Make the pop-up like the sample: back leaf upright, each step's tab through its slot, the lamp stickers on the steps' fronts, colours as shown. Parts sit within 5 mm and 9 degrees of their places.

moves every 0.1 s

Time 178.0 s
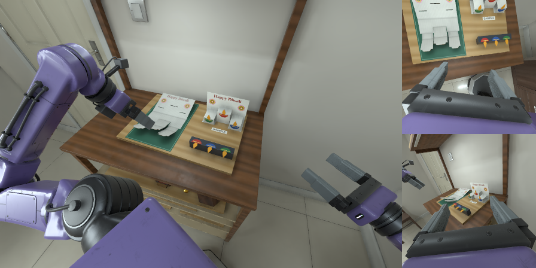C548 R573589305452507588588508547094e614547183 L451587344531590530578494438094e386592286 E542548

hold
B500500502
B500500506
B500500512
B500500519
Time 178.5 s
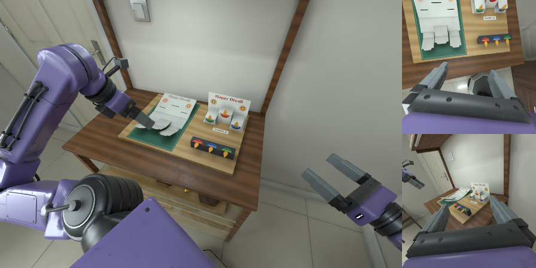C548 R573589305452507588588508547094e614547184 L451587344531590530578494438094e386592286 E542548

B501500526
L499500500 B501500533
R499500501 B501500539
B501500544
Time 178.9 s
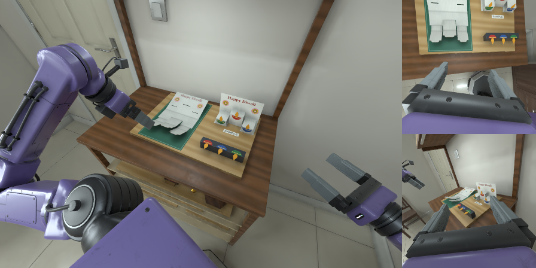C548 R573589305452507588588508547094e614547183 L451587344531590530578494438094e386592285 E542548

B501500549
B501500555
L499500500 B501500560
B501500565
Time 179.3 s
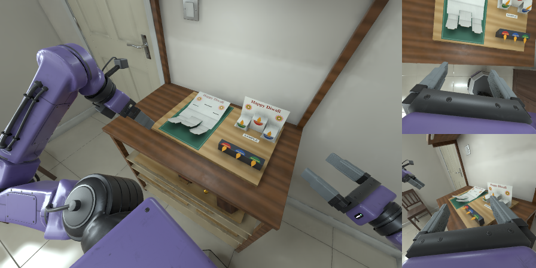C548 R573589305452507588588508547094e614547184 L451587344531590530578494438094e386592285 E542548

B501500569
B502500573
B502500577
R500500501 B502500581
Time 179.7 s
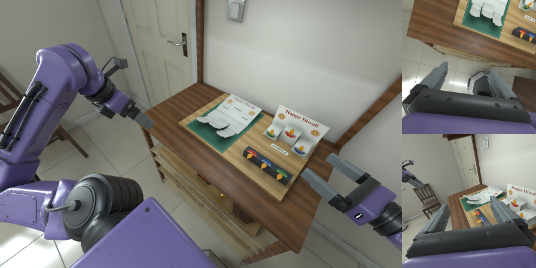C548 R573589305452507588588508547094e614547184 L451587344531590530578494438094e386592285 E542548

L500500499 B502500584
L499500499 B502500586
B502500588
B502500590
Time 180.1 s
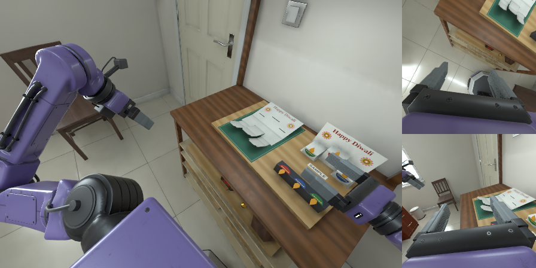C548 R573589305452507588588508547094e614547184 L451587344531590530578494438094e386592285 E542548

B502500591
B502500591
B502500592
B502500592
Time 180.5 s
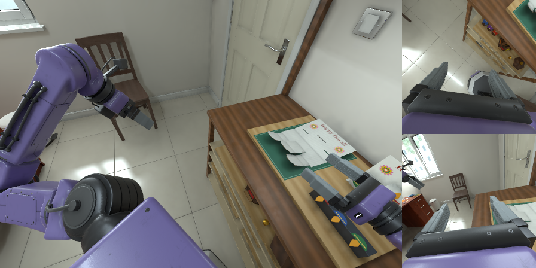C548 R573589305452507588588508547094e614547184 L451587344531590530578494438094e386592285 E542548

B502500591
B502500589
B502500588
B501500586
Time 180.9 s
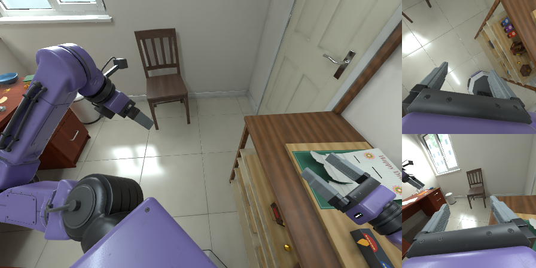C548 R573589305452507588588508547094e614547184 L451587344531590530578494438094e386592285 E542548

B501500584
B502500580
B502500577
B502500573
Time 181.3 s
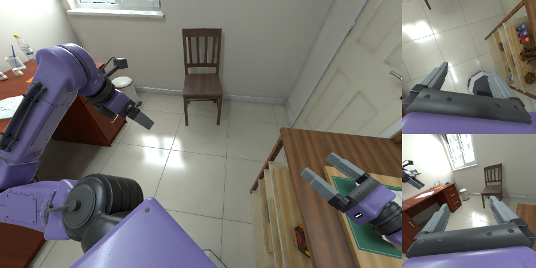C548 R573589305452507588588508547094e614547184 L451587344531590530578494438094e386592285 E542548

B501500569
B502500564
B501500559
R500500499 L501500500 B501500554
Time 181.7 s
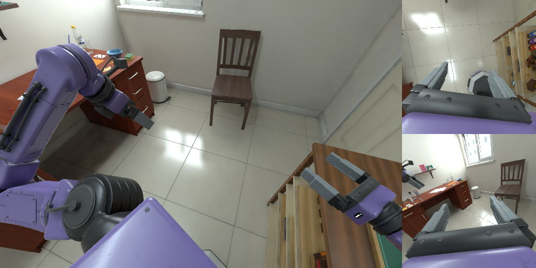C548 R573589305452507588588508547094e614547184 L451587344531590530578494438094e386592285 E542548

R501500499 B501500548
B501500543
B501500537
B501500531
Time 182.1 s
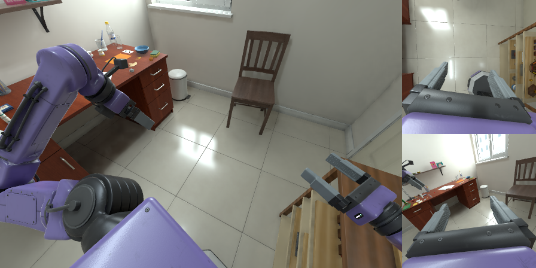C548 R573589305452507588588508547094e614547184 L451587344531590530578494438094e386592285 E542548

L501499500 B501500524
B501500518
R501500499 B500500512
L501500500
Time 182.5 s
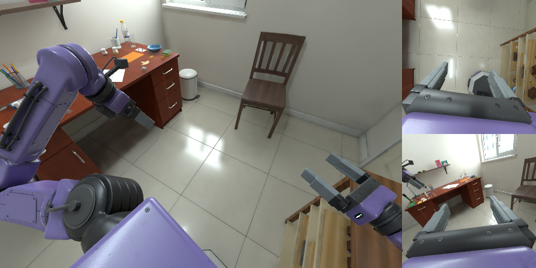C548 R573589305452507588588508547094e614547184 L451587344531590530578494438094e386592285 E542548

B505500503
B514500505
B525500510
B536501514
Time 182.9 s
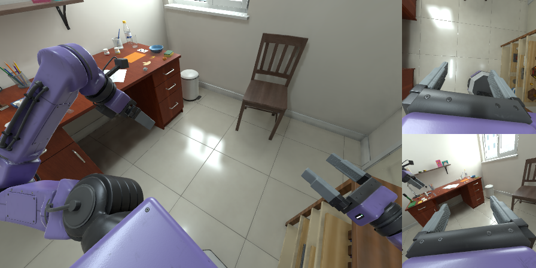C548 R573589305453507588588507547094e615547184 L451587345532590531578494438094e387592287 E542548

B546501518
B555501521
L500500501 B562501523
B567502526
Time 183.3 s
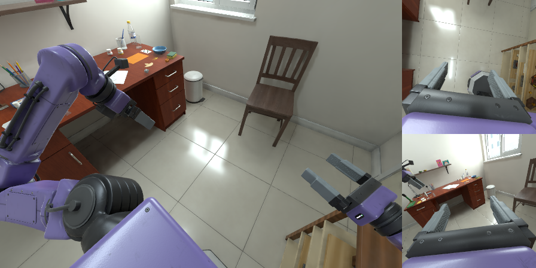C548 R573589305453507588588507547094e614547184 L451587344531590530578494438094e386592286 E542548

B570502528
B572502527
B572502526
B569502526
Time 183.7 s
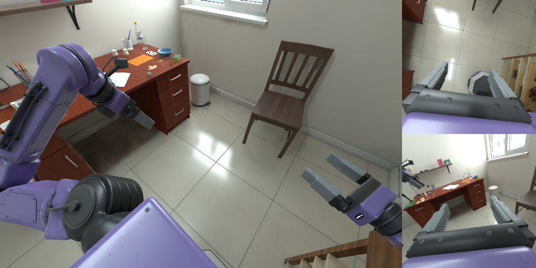C548 R573589305452507588588508547094e614547183 L451587344531590530578494438094e386592285 E542548

B565502524
B560501521
B553501519
B544501517
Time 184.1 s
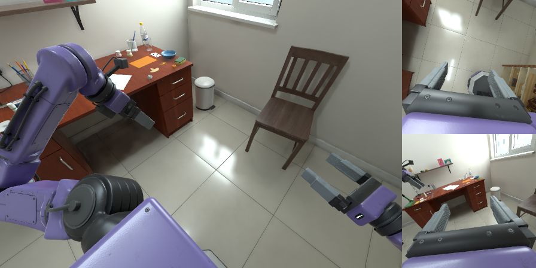C548 R573590305452507588588508547094e614547183 L451587344531590530578494438094e386592285 E542548

B533501514
B522501508
B511500503
L499499498 B504500498
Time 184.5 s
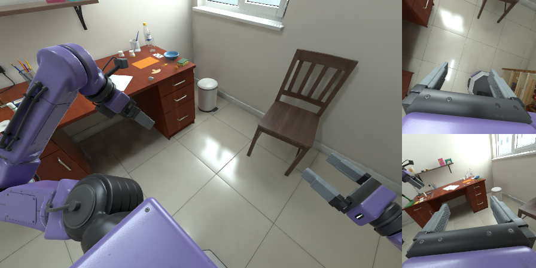C548 R573590305452507588588508547094e614547183 L451587344531590530578494438094e386592285 E542548

B500500493
B500500486
B500500480
R501500500 B501500473
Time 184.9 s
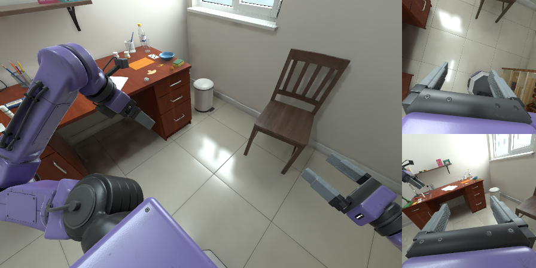C548 R573589305452507588588508547094e614547183 L451587344531590530578494438094e386592286 E542548

L501500500 B502500466
B502500459
R501500499 B502500453
L501500500 B502500448
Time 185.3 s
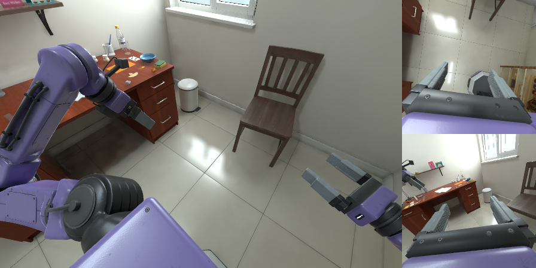C548 R573589305452507588588508547094e614547183 L451587344531590530578494438094e386592286 E542548

B503500443
L501500500 B503500437
B503500432
B502500428
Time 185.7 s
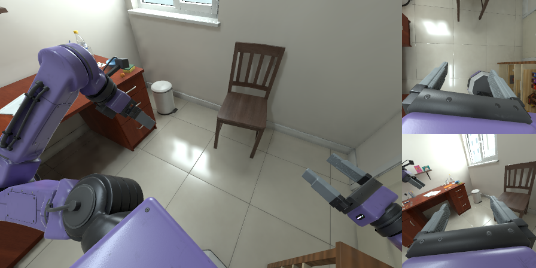C548 R573589305452507588588508547094e614547183 L452587344531590530578494438094e386592286 E542548

B503500424
R500500499 B503500420
L501500500 B504500417
B503500415
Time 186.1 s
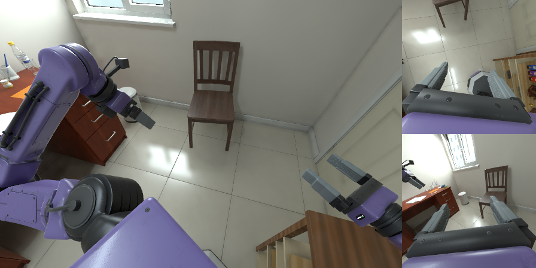C548 R573589305452507588588508547094e614547183 L452587344531590530578494438094e386592286 E542548

B504500412
B504500410
B504500409
R501500500 B504500409
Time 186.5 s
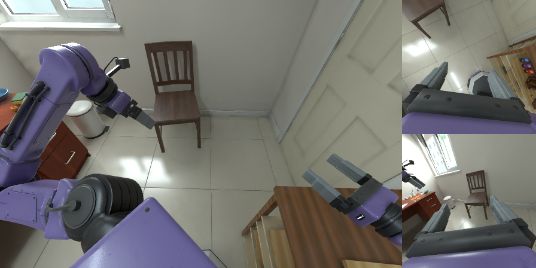C548 R573589305452507588588508547094e614547183 L452587344531590530578494438094e386592286 E542548

B504500408
B504500408
B503500409
B504500411
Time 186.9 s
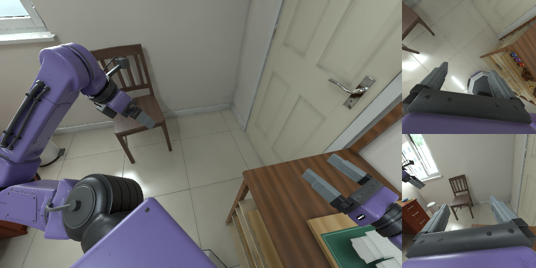C548 R573589305452507588588508547094e614547183 L452587344531590530578494438094e386592286 E542548

B504500414
B504500416
B503500418
B503500422
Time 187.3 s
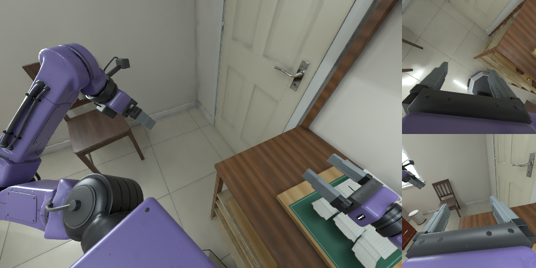C548 R573589305452507588588508547094e614547183 L452587344531590530578494438094e386592286 E542548

B503500426
B503500431
L499500500 B503500435
B503500440
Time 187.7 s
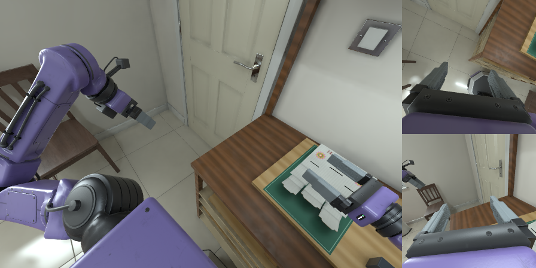C548 R573589305452507588588508547094e614547183 L452587344531590530578494438094e386592286 E542548

R499500500 B503500446
B502500452
B502500458
B502500464
